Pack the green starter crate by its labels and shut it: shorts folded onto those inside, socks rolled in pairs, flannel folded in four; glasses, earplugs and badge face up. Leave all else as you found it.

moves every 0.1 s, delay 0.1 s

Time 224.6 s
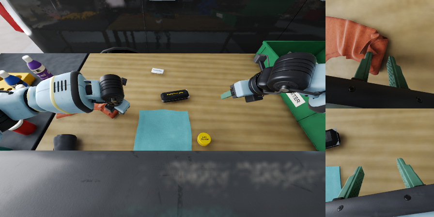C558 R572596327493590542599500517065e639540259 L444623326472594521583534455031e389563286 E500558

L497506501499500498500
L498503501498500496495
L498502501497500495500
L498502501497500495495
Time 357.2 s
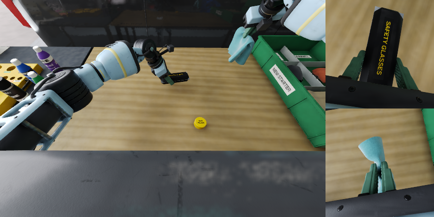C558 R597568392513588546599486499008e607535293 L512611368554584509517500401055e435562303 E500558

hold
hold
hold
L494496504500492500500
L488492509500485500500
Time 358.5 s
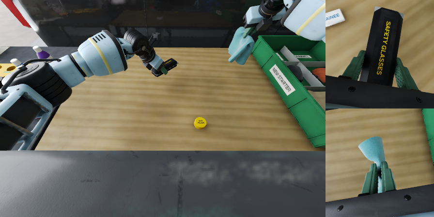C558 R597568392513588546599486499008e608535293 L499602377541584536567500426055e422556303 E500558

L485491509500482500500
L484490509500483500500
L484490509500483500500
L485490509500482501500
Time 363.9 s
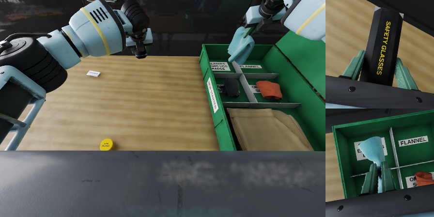C558 R597568392513588546599486499008e605535293 L471586392487584553597500524055e425543305 E500558

B509466500
B509467500
B508468501
B508469501
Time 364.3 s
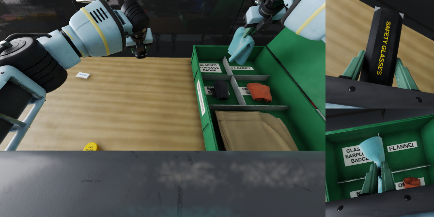C558 R597568392513588546599486499008e606535293 L471586392487584553597500524055e425543305 E500558

B507470500
B507472500
B507474500
B506477500
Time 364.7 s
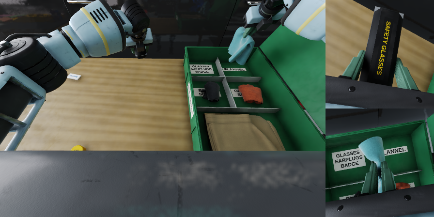C558 R597568392513588546599486499008e606535293 L471586392487584553597500524055e425543305 E500558

B505478500
B505480501
B505482501
B504484500
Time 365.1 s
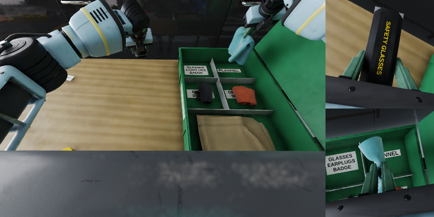C558 R597568392513588546599486499008e606535293 L471586392487584553597500524055e426543305 E500558

B504486500
B503488500
B502490500
B502493500
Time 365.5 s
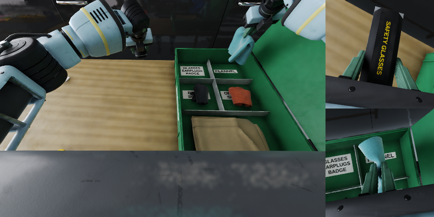C558 R597568392513588546599486499008e607535293 L471586392487584553597500524055e426543305 E500558

B501496500
B501498500
hold
hold
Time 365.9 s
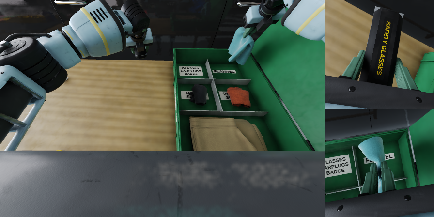C558 R597568392513588546599486499008e607535293 L471586392487584553597500524055e427543305 E500558

hold
hold
hold
hold
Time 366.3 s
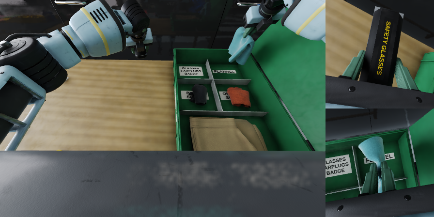C558 R597568392513588546599486499008e607535293 L471586392487584553597500524055e427543305 E500558

hold
hold
hold
hold
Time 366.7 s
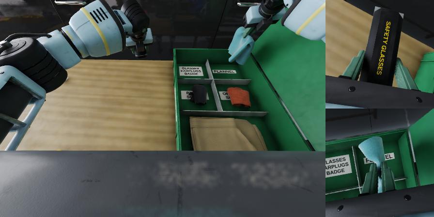C558 R597568392513588546599486499008e607535293 L471586392487584553597500524055e427543305 E500558

hold
hold
hold
hold
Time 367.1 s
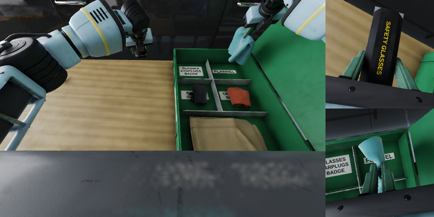C558 R597568392513588546599486499008e607535293 L471586392487584553597500524055e427543305 E500558

hold
hold
hold
hold
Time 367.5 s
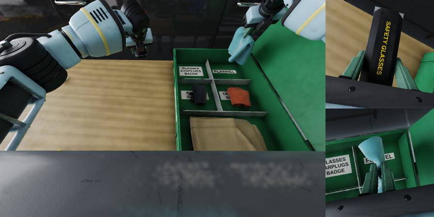C558 R597568392513588546599486499008e607535293 L471586392487584553597500524055e427543305 E500558

hold
hold
R503510503500500496500
R506521506500501492500
R507526508499501490500
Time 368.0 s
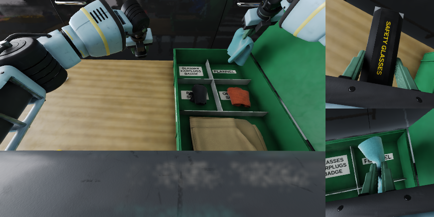C558 R598571393516587546598482499008e607536294 L471586392487584553597500524055e427543305 E500558

R508524507499501491500
R509521505500501492500
R513518502500501493500
R513516502500500493500
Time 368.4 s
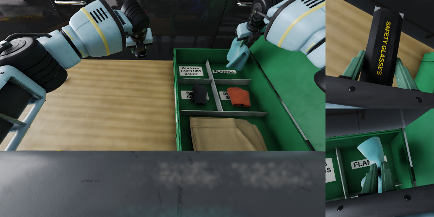C558 R602581396528585545595470498008e603539296 L471586392487584553597500524055e427543305 E500558

R513517502500500494500
R513517502500500494500
R514516502500500494500
R515516501500500494500
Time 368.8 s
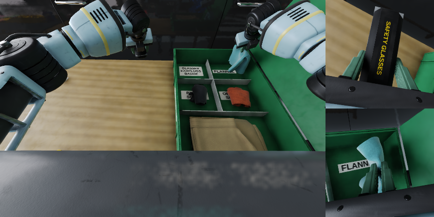C558 R608588397536582544592461498008e602543296 L471586392487584553597500524055e427543305 E500558

R516515500500499494500
R517515500500500495500
R517514500500500496500
R510508500500500497500
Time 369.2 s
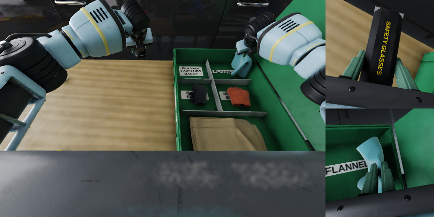C558 R615595397542579544589455498008e602546296 L471586392487584553597500524055e427543305 E500558

hold
hold
hold
hold
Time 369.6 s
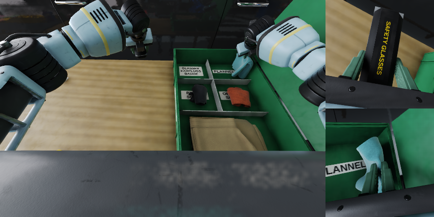C558 R617596397543579544588453498008e602547296 L471586392487584553597500524055e427543305 E500558

hold
hold
hold
R490491500500500506500
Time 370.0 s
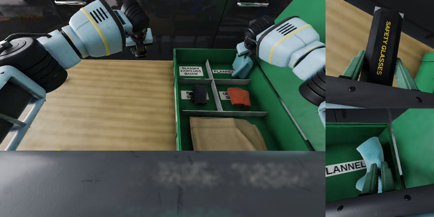C558 R617596397543579544588453498008e602547296 L471586392487584553597500524055e427543305 E500558

R481482500500500511500
R478478500501500513500
R477481500500500514500
R474487501500500514500
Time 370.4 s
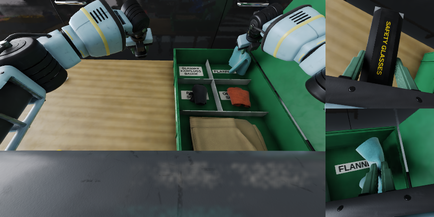C558 R609589397530584545595467497008e603544296 L471586392487584553597500524055e427543305 E500558

R471493501500500514500
R469496501501500514500
R469496501501500514500
R470496501500500515500
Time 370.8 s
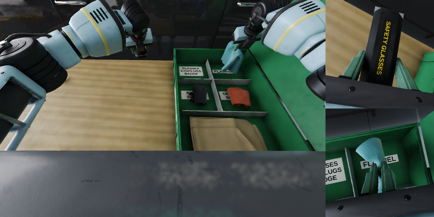C558 R596586397512588545599488497008e602543296 L471586392487584553597500524055e427543305 E500558

R471497501500500514500
R477503500501500512500
R483509500501500510500
R488512500500500510500
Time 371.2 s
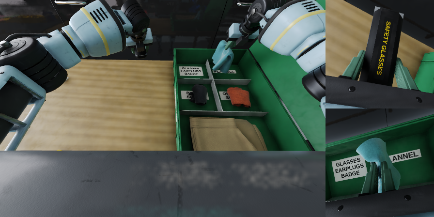C558 R585586398495589546600507497008e601544297 L471586392487584553597500524055e427543305 E500558

R489512500500499509500
R493514500500499507500
R498515500500500504500
R502517500500500503500
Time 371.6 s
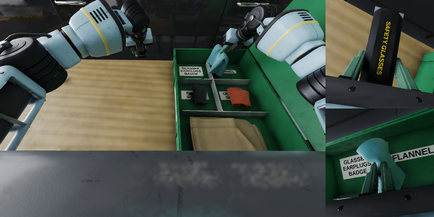C558 R581592398485588546598518498008e601548296 L471586392487584553597500524055e427543305 E500558

R502515500501500503500
R501510500
hold
hold
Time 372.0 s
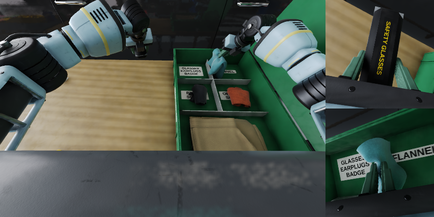C558 R581597398482587546598521498008e601552296 L471586392487584553597500524055e427543305 E500558

hold
hold
hold
hold
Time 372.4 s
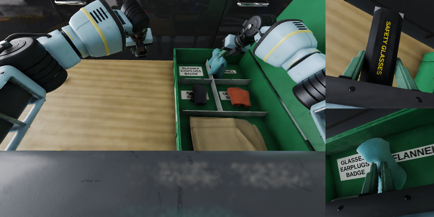C558 R582597398482587546598521498008e601552296 L471586392487584553597500524055e427543305 E500558

hold
R496490500
R493480500
R492476500
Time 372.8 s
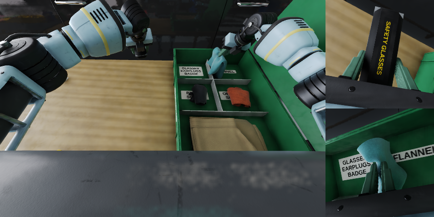C558 R580594398482587546598521498008e601551296 L471586392487584553597500524055e427543305 E500558

R489479500
R482486500
R475495501
R472498501
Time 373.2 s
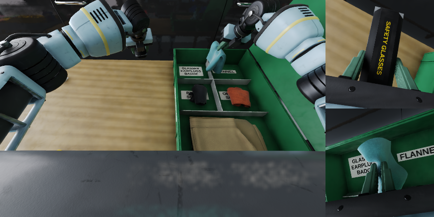C558 R574587398483587546598521498008e600547297 L471586392487584553597500524055e427543305 E500558

R472499501
R475508500
R482518500
R499523500
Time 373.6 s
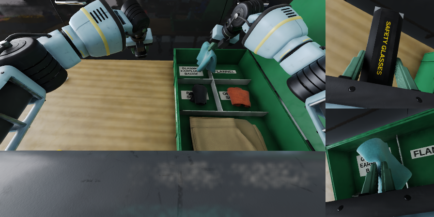C558 R563589398483587546598521498008e596548299 L471586392487584553597500524055e427543305 E500558

R515522500
R523514499
R523507499500500501500
R521504499
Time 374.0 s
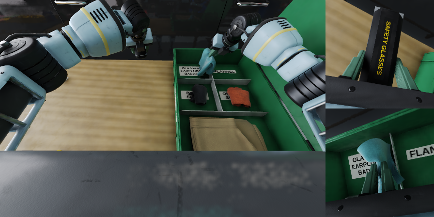C558 R569597398482587546598521498008e597552298 L471586392487584553597500524055e427543305 E500558

R521504499500500501500
R521504500
R522504499500500501500
R520507499
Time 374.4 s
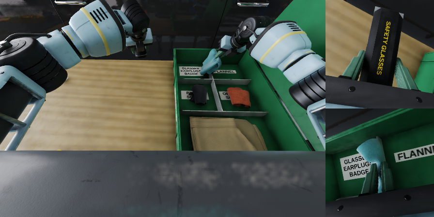C558 R578599398481587546597522498008e600553296 L471586392487584553597500524055e427543305 E500558

R519510499500500500500
R518511499500500499500
R519511499
R519511500500500499500
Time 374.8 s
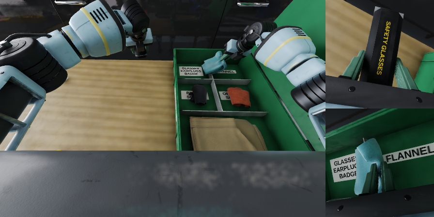C558 R587603397482587546598522498008e602554295 L471586392487584553597500524055e427543305 E500558

R519512500
R516512499500500498500
R515513499500500496500
R514513499500500495500
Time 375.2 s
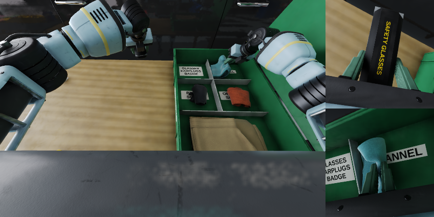C558 R595608397484587546598519498008e602556295 L471586392487584553597500524055e427543305 E500558

R514514500500500495500
R514514500500500495500
R513513499500500495500
R511512499500500495500
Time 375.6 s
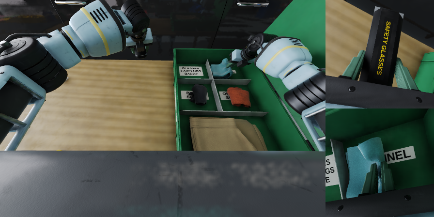C558 R601614397491588546599512498008e600557295 L471586392487584553597500524055e427543305 E500558

R510512499499500494500
R509511500500500494500
R508510501500500494500
R505512500500500495500
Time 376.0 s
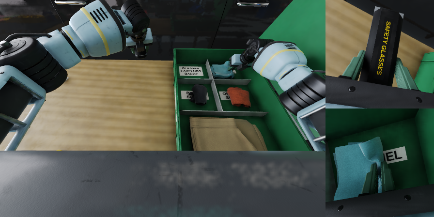C558 R605619397498589546600504498008e598559296 L471586392487584553597500524055e427543305 E500558

R502511500500500497500
R501508499
hold
R501505499499500499500
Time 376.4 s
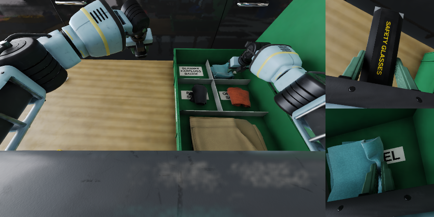C558 R606622397501589546600500498008e596560297 L471586392487584553597500524055e427543306 E500558

hold
hold
R502502499500500498500
R504499499500500495500
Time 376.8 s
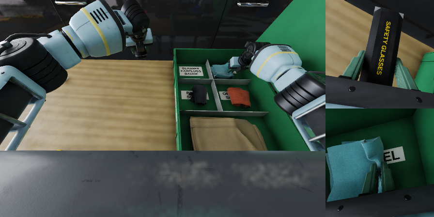C558 R606622397502589546600499498008e596560297 L471586392487584553597500524055e427543305 E500558

R505497500499500494500
R506494500499500494500
R507494500500500492500
R510495500500500490500
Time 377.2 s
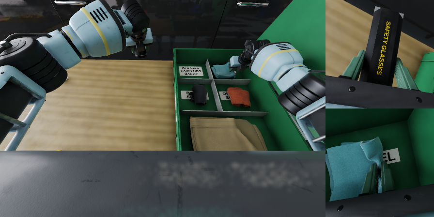C558 R608620397510589545600491498008e598559296 L471586392487584553597500524055e427543305 E500558

R511496500500500490500
R511497500500500490500
R510498500499500490500
R510498500499500491500
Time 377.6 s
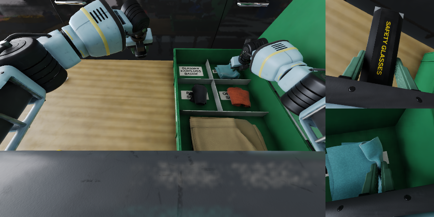C558 R613619397523586545597476498007e598558296 L471586392487584553597500524055e427543305 E500558

R510498500500500492500
R510499499500500492500
R506500499500500495500
hold
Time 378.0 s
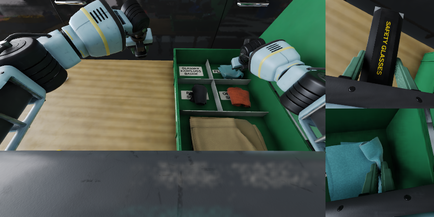C558 R617618397533583545593465498007e598557296 L471586392487584553597500524055e427543305 E500558

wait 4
R500501500
hold
hold
hold
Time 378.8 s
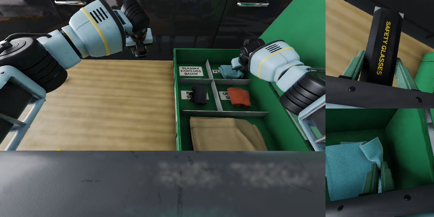C558 R617618397533583545593464498007e598558296 L471586392487584553597500524055e427543305 E500558

R500500500500500500505
hold
R501500500500500500507
hold
hold
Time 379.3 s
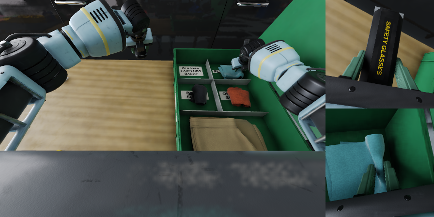C558 R617618397533583545593464498019e598558296 L471586392487584553597500524055e427543305 E500558

hold
R500499500500500500509
hold
hold
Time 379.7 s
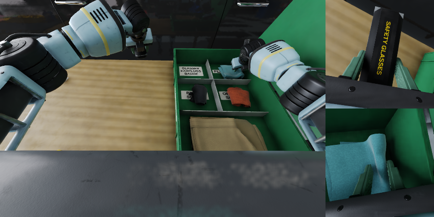C558 R617618397533583545593464498028e598558296 L471586392487584553597500524055e427543305 E500558

hold
R499496499
R498488498
R497482498500500501503
R497481498
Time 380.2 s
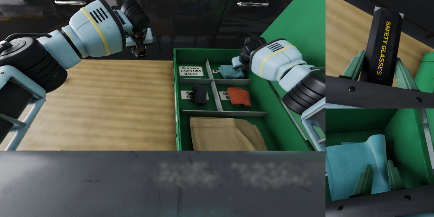C558 R617616396533583545593464498028e600556296 L471586392487584553597500524055e427543305 E500558

R492483499500500504500
R485487500500500507500
R480489501500500510504
R478488501500500511500
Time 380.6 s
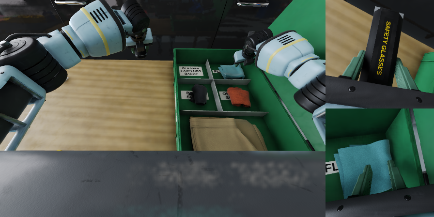C558 R613609396528585545595470498031e603553295 L471586392487584553597500524055e427543305 E500558

R479488500500500511500
R479489500500500511500
R484492500500500508500
hold
